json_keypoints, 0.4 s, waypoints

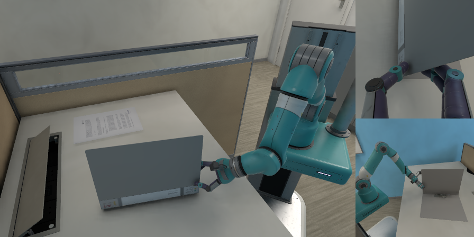R 429 -276 79, 15 -81 -57, -71 -49 50, 16, tips 0 -16 122, 10 15 123, -10 15 123. Camera 914 -136 657, -75 -32 -57, -40 92 1
{"arm": {"points": [411.1, -179.3, 147.5, 442.1, -267.3, 69.9, 416.2, -285.1, 88.2], "thumb": [0.0, -15.9, 122.2], "index": [9.7, 14.7, 122.8], "middle": [-9.7, 15.1, 123.2]}}

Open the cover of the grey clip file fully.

{"arm": {"points": [397.8, -194.1, 216.0, 439.4, -275.0, 135.6, 411.5, -294.2, 148.7], "thumb": [0.0, -15.0, 122.1], "index": [9.7, 14.6, 122.9], "middle": [-9.7, 15.7, 123.7]}}
